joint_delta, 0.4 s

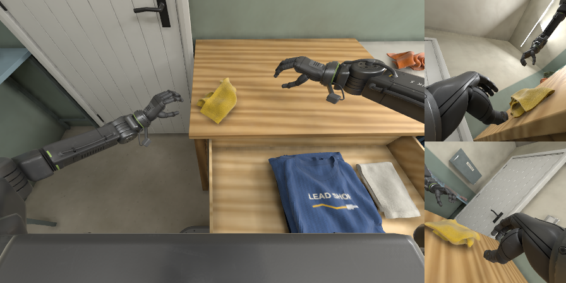R joints 89 67 -101 93 -10 29 92, 583 -227 291, 35 50 -79, 45 65 62, 32, tips 12 17 105, 18 61 105, 4 61 105, -10 62 102, -23 63 92. L joints 48 55 -77 93 37 35 27, 551 123 202, 50 -74 -45, -27 36 -89, 44, tips 12 -11 105, 18 -68 105, 3 -68 105, -11 -68 102, -23 -69 92. Torso joints 661. Base. Head 0 57. Camera 123 0 636, 54 0 -84, 0 -100 0

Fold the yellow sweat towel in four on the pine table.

R500501500501500500500501t500500500i500501501m500501500r500499500l500500500 L504459472409454620538501t500500500i500500500m500499500r500500500l500500500 B500500500
